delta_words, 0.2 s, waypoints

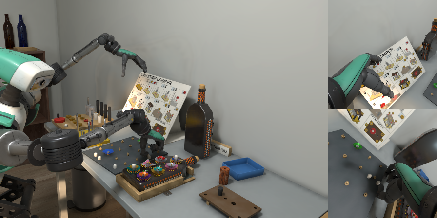R -32 529 1058, 0 100 0, 67 0 74, 11, tips 18 29 107, 17 65 108, 7 44 74, -10 40 66, -21 39 60. L -139 260 1438, 28 93 -23, -92 19 -34, 96, tips 15 12 123, 21 -106 124, 4 -106 125, -13 -107 122, -28 -104 102. Base. Camera 555, 1 30 95, 100 -4 0

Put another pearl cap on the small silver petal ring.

R down 4 away 1t500500501i500500500m500500500r500500500l499501499 L right 0 tipaway 0 B500500500
